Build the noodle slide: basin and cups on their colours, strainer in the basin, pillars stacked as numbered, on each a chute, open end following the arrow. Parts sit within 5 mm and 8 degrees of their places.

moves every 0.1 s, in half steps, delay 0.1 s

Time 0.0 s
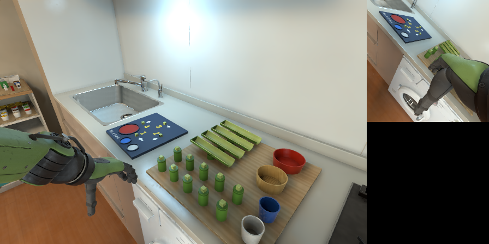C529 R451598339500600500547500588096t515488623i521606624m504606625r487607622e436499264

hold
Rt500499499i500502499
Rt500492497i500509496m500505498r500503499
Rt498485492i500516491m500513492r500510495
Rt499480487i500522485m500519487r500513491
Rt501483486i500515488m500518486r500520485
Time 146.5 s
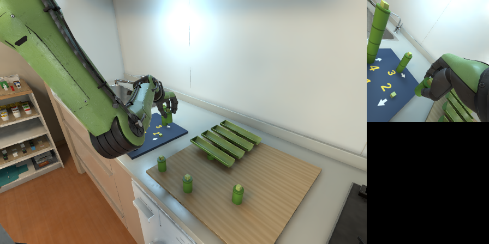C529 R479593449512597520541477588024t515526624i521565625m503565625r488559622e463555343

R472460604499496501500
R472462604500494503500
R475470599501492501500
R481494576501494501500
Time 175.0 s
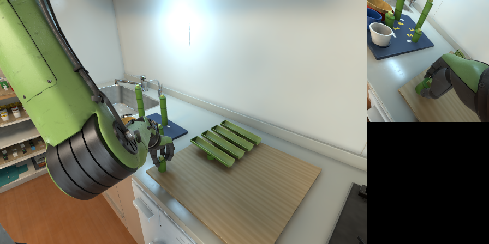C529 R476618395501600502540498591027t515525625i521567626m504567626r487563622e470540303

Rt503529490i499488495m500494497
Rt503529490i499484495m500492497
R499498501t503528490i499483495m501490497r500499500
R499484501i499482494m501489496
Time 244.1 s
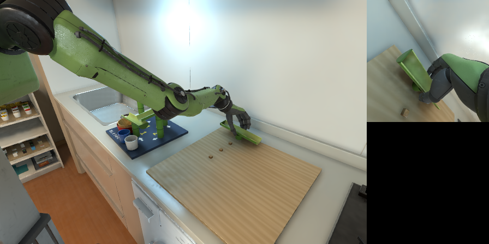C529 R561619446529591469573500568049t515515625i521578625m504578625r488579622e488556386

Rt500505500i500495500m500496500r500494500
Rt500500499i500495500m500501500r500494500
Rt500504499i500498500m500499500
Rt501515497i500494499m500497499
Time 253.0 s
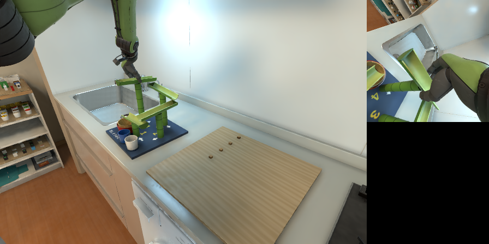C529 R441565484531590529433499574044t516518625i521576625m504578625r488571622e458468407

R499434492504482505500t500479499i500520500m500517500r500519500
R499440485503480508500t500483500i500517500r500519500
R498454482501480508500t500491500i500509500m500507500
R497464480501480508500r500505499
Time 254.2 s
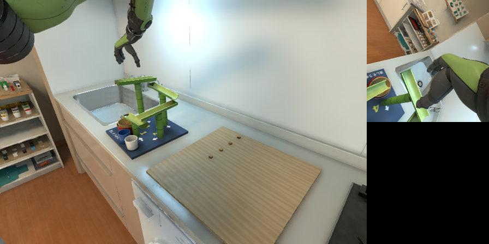C529 R438544473504594534409489539080t515499625i522594626m504594625r488594621e478464390

R500500500500500500500
hold
hold
hold
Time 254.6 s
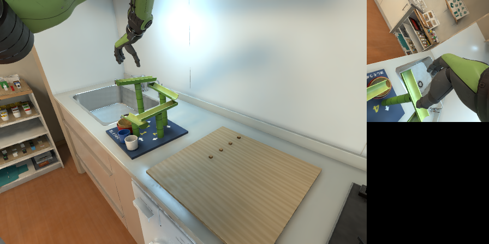C529 R438544473503594534408489539080t515499625i522594626m504594625r488594621e478464390

hold
hold
hold
hold
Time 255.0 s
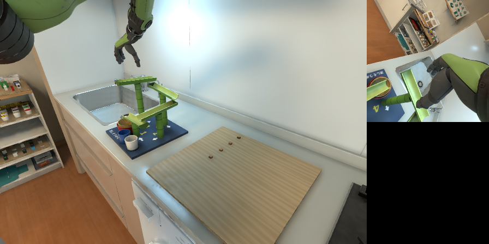C529 R438544473503594534409489539080t515499625i522594626m504594625r488594621e478464390

hold
hold
hold
hold
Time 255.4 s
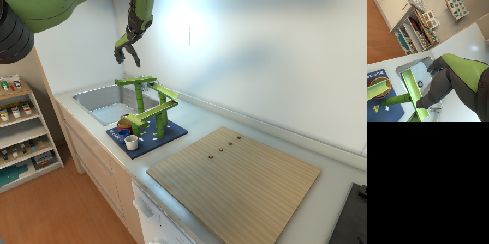C529 R438544473503594534409489539080t515499625i522594626m504594625r488594621e478464390

done
